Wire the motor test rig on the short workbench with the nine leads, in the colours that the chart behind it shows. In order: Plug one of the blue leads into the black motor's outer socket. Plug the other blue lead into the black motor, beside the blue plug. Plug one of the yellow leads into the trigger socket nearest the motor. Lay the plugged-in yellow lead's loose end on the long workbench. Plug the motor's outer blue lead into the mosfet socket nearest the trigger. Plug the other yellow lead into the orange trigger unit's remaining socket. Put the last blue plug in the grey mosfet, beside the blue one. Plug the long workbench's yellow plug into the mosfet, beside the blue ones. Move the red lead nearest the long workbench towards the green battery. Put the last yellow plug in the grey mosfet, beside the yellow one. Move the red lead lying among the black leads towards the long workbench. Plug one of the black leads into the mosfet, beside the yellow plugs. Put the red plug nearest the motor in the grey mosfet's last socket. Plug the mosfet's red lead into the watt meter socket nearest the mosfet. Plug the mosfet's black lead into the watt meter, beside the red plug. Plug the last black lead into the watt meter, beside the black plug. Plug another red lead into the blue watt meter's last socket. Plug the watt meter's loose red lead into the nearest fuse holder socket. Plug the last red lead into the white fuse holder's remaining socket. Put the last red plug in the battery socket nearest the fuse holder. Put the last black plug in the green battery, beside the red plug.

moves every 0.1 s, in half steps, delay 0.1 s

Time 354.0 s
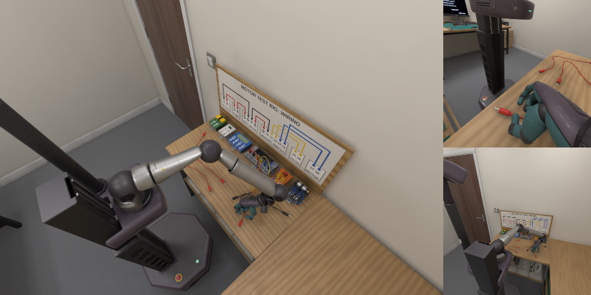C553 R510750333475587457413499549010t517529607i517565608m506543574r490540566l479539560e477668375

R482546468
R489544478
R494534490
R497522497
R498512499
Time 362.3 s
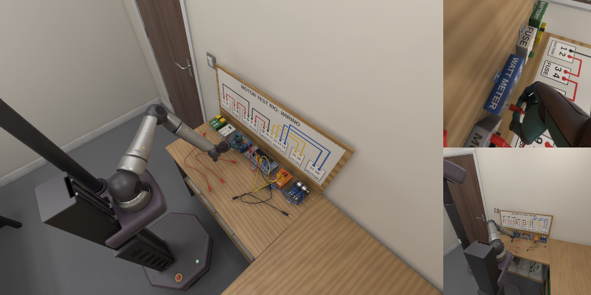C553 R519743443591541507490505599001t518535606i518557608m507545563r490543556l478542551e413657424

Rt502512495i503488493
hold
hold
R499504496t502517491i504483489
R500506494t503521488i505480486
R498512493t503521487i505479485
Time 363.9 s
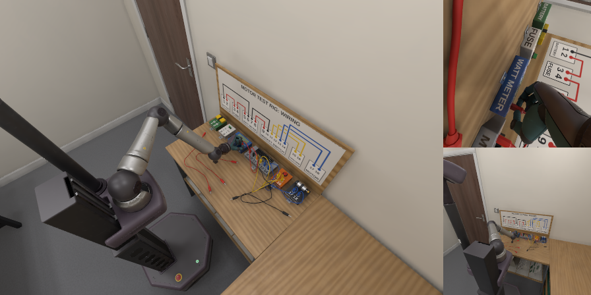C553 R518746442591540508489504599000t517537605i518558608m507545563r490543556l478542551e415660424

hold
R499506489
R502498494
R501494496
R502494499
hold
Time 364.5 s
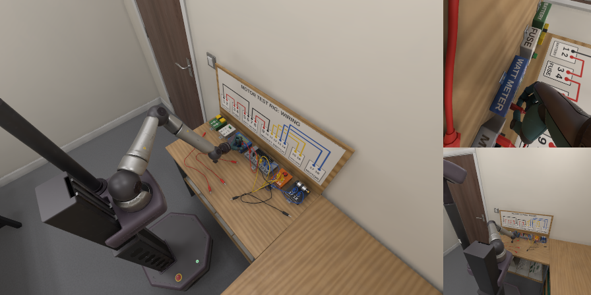C553 R519746442591541508490505599000t518536605i518558608m507545563r490543556l478542551e414659424

R501496496
R501496496
hold
R501496496
hold
Rt500511494i502488494
Rt499500500i500499500
Rt500498500i500502500
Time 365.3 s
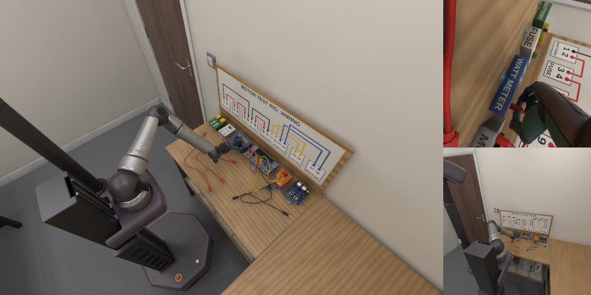C553 R519746443591541507490505599001t519536605i518558608m507545563r490543556l478542551e414659424

Rt500496500i500504499
Rt500494500i500506499m500499503r500499502l500499501
Rt499494501i499505499m500499506r500497503l501498505
Rt499497501r500498506l501499504
Ri500501500m500500506r500499504l501498504
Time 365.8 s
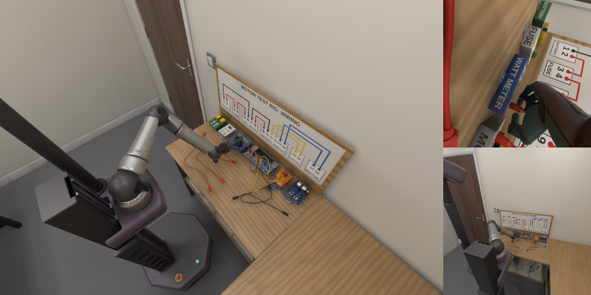C553 R519745442591541507490505599011t518529606i517565607m507544568r490540559l478540554e414659424

R494498498i500499500m500500505l500499504
R488494497m500499505r500501504l500499504
R476488489501500504500l500501503
R462482479500498508500r500500502l501500502
R450478457499496520500r500500502e493446494
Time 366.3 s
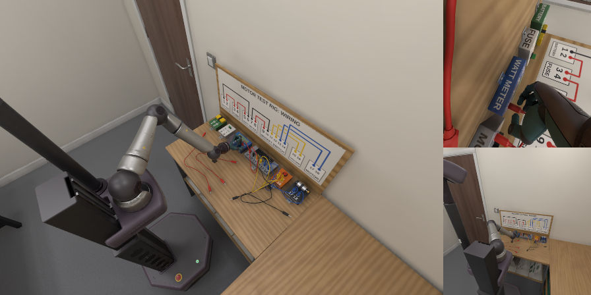C553 R516744441590542507489505599010t518529606i518564607m507543574r490541565l478539559e413656424

R442476432497494532500r500499501
R440476407496494546500
R444478387493494554500
R449480376494492559500r500500501
R455482368492492560500e586418445
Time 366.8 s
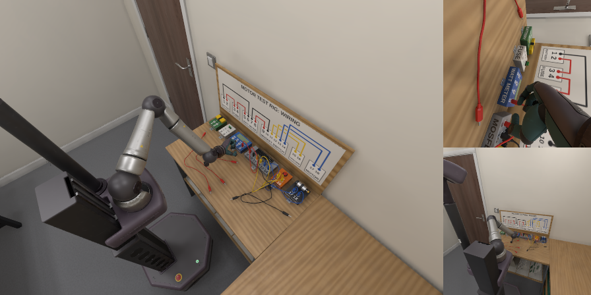C553 R504741425575566509484504599009t518529606i518564607m507543574r490540566l479539560e419639419

R462486365492492560500e591436442
R469490363490492559500e591456442
R478494361489492561500e597474442
R487496359489492561500e601494443
R497500360486492565500
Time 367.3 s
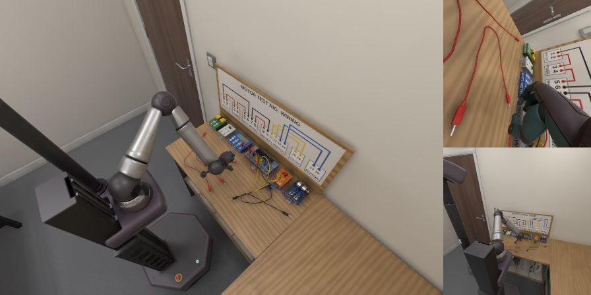C553 R497740398542590508476502597009t518529606i518564607m507543574r490540566l479539560e437630407

R503504360486492567500
R514510365483492570500
R525514372480492571500
R537520388478490573500
R548526409478490571500e601606428
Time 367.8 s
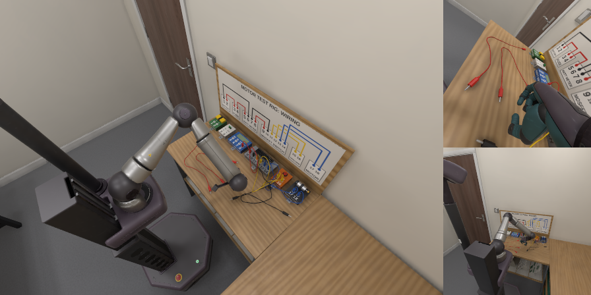C553 R498743373497600499470500595009t518529606i518564607m507543574r490540566l479539560e459639394

R553528434478492566500
R557530460479492561500
R549528478482494551500
R539522492486496536500e546570438
R525514499492498523500e530540452
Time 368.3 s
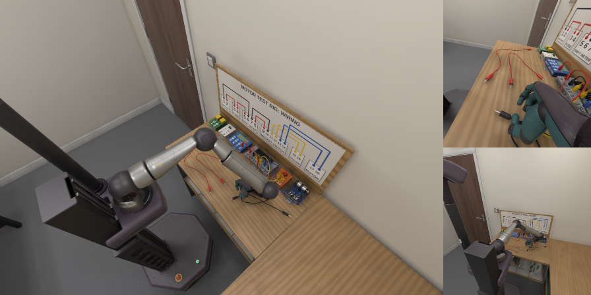C553 R507748364458589485465500594009t518529606i518564607m507543574r490540566l479539560e474659380

R512506501495498511500e520512466
hold
hold
hold
hold
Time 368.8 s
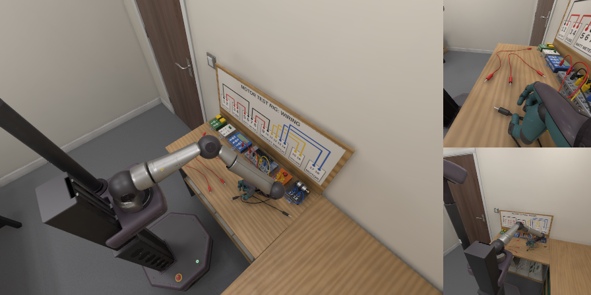C553 R509749364454587482464500593009t518529606i518564607m507543574r490540566l479539560e476661376

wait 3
R498500501
hold
hold
R486506496500502500500
R476516489
R465530484500504500500
R461540483500504500500
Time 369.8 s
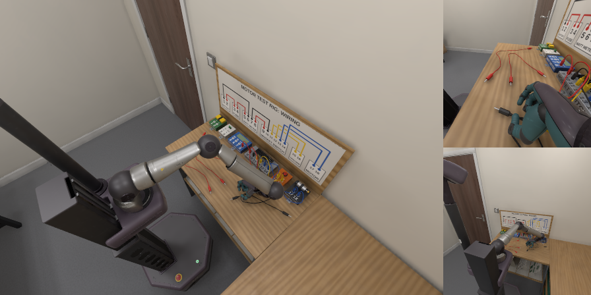C553 R507750363453587483465500594009t518529606i518564607m507543574r490540566l479539560e476661377

R469546485
R478544490
R489534495
R496522499
R498512499
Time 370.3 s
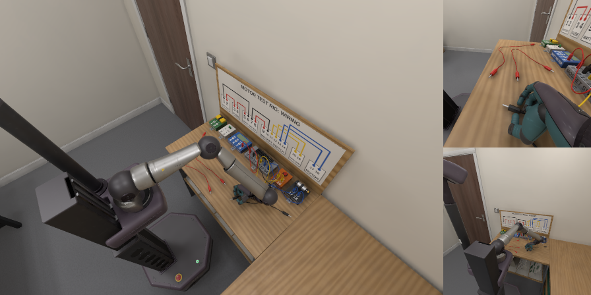C553 R502759361453587483466500594009t518529606i518564607m507543574r490540566l479539560e476665377

hold
hold
Rt500505500i501495500
hold
hold
